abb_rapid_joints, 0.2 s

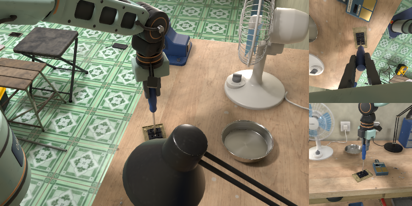R joints 59 47 54 99 -44 58 -64, 552 -208 186, 0 0 -100, -97 24 0, 19. Torso joints 249. Camera 269 -782 775, 32 65 -69, 87 -49 -5
MoveAbsJ [58.5,47.4,54.0,98.9,-44.5,57.9,-64.2], vmax, fine, tool0;
g_MoveTo 18.8;
Set_torso [248.6];

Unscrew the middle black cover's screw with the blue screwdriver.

MoveAbsJ [53.9,42.9,45.7,99.6,-36.9,53.8,-29.3], vmax, fine, tool0;
g_MoveTo 0.0;
